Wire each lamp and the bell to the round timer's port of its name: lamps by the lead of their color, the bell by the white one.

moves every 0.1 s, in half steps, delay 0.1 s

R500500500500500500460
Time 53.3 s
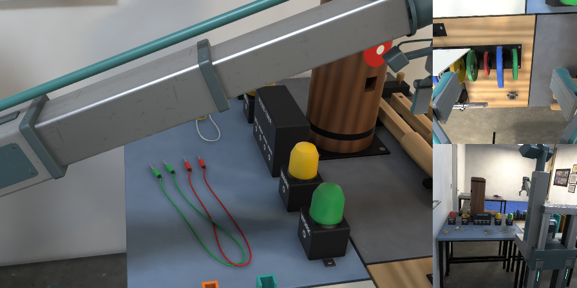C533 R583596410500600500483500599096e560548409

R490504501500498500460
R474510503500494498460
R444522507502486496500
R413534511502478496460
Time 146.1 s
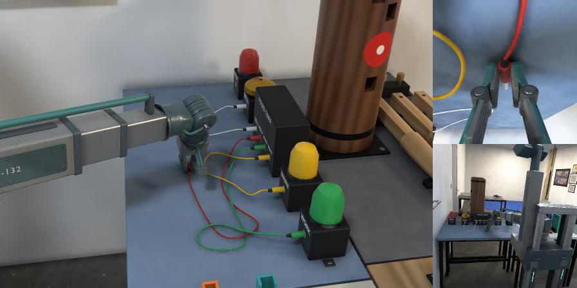C533 R482693525487591540405500468013e470638487

hold
R500482502
R501462506500504500500
R504432520500518500500
R506416538500530500500
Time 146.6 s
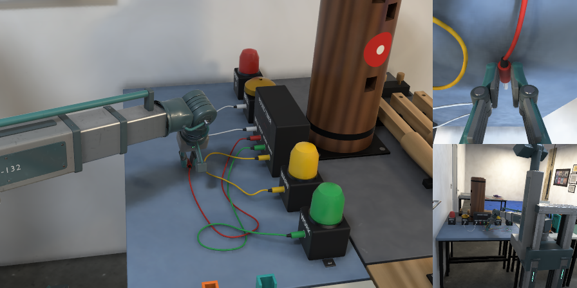C533 R482687526488591541404500471013e469634488

R508428565500540500500
R509454588500544500500
R510482604500546500500
R513494609502548500500
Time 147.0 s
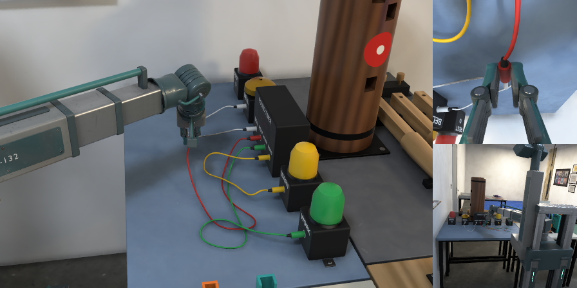C533 R484678539498591542400500496013e466625499

R513500611502548500500
R513502611502548500500
R513502611500546500500
R511500611500546500500
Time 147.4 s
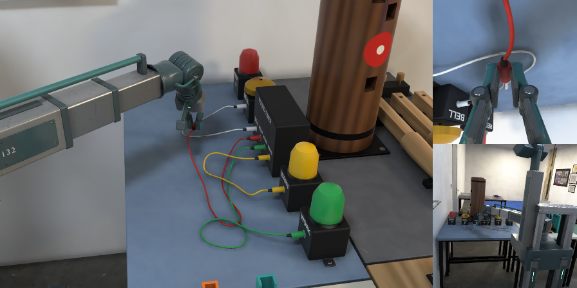C533 R486678559510591541403500524013e463626517

R511500611500546500500
R511500611502548500500
R513502609502548500500
R513500609502548500500
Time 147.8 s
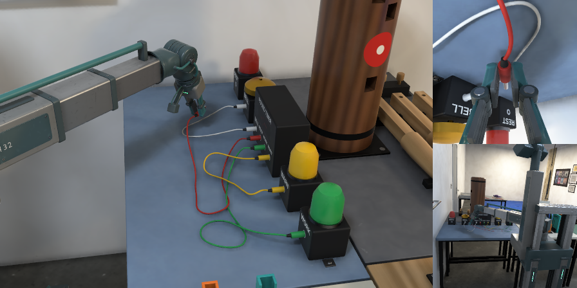C533 R488678578521591536414500551013e461626537

R511500609500546500500
R511500611500546500500
R511502609500548500500
R511502609502548500500
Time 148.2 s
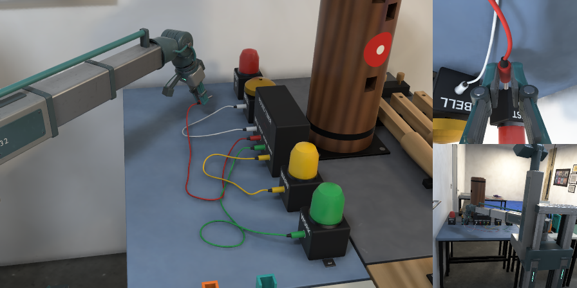C533 R490678597531591529431500573013e459626560

R511502609502548500500
R511500609500546500500
R511500611500546500500
R512502607500546500500
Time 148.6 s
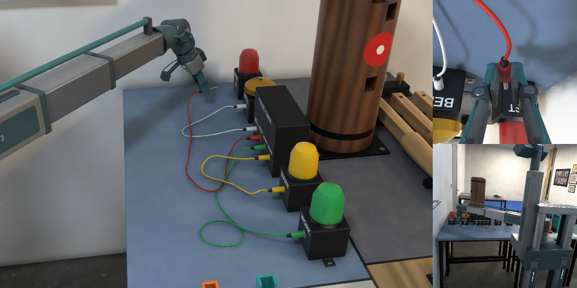C533 R492678616538591519454500589013e459626583

R518510599500544500500
R526520582500542500500
R532528557500534500500
R533532533502524500500
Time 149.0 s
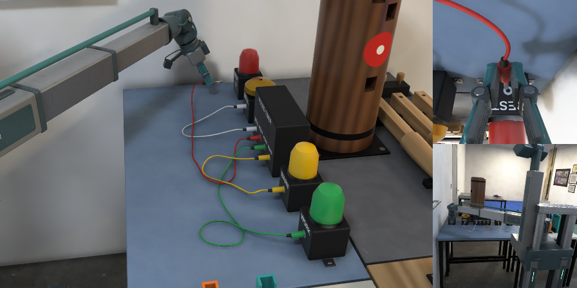C533 R496681632541591509478500598013e461629604

R523524512
hold
hold
hold
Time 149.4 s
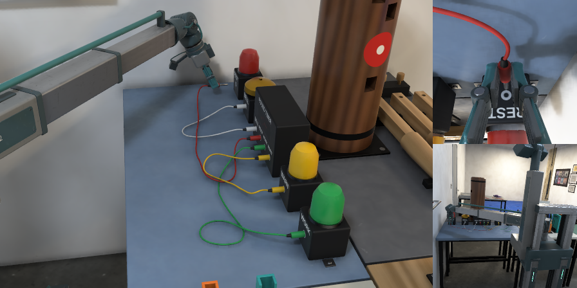C533 R498684633542591508483499599013e464631606

R512500501
R522500504498502500500
R535500507
R539500508
R537500506
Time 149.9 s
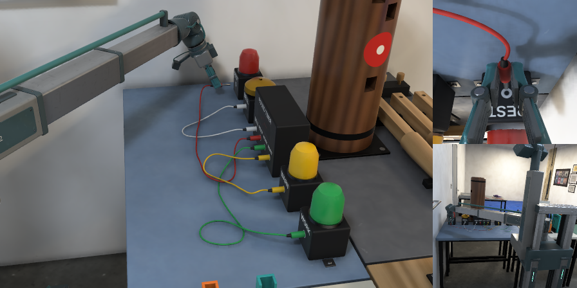C533 R502684634542591506484500599013e468631608

R531498505
R528500503
R533500505502500498500
R535502505
